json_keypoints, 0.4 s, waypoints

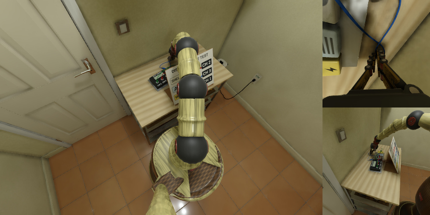R 750 -520 30, 36 -22 -91, 89 38 26, 2. Base. Camera 31 147 958, 35 -26 -90, -60 -80 0
{"arm": {"points": [706.5, -493.6, 138.2, 739.9, -524.6, 26.6, 759.9, -516.0, 32.5]}, "base": [0.0, 0.0, 0.000]}

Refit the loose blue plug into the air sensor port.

{"arm": {"points": [706.4, -494.5, 136.5, 740.8, -524.5, 25.0, 758.9, -516.8, 30.4]}}
